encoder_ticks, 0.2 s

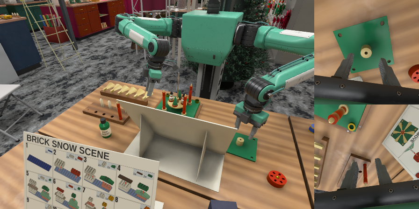R joints 102 20 -100 87 -93 90 -68, 660 -80 183, 18 -19 -97, 72 69 0, 36. L joints 100 56 -111 97 94 -76 18, 603 357 79, 0 0 -100, 37 93 0, 54. Torso joints 522. Base. Camera 1243 337 606, -69 -44 -57, -52 85 -3
3207,2275,907,3033,995,3074,1274,36,3184,2682,783,3149,3117,1180,2248,54,522,0,0,2048

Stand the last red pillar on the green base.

3192,2345,900,3022,965,3024,1080,36,3183,2682,783,3149,3118,1181,2247,54,522,0,0,2048
